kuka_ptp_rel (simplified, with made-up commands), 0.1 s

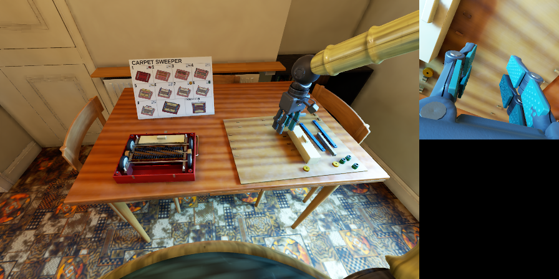R joints 156 40 7 116 -53 -51 15, 632 -394 909, 1 2 -100, -21 98 1, 46. Torso joints 520. Base. Head -8 44. Camera 131 -13 1371, 71 -10 -70, -15 -99 0

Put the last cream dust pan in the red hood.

PTP_REL {A1 1.33, A2 1.10, A3 -2.27, A4 -0.63, A5 -0.14, A6 -0.32, A7 0.28}
GRIP(48.6)
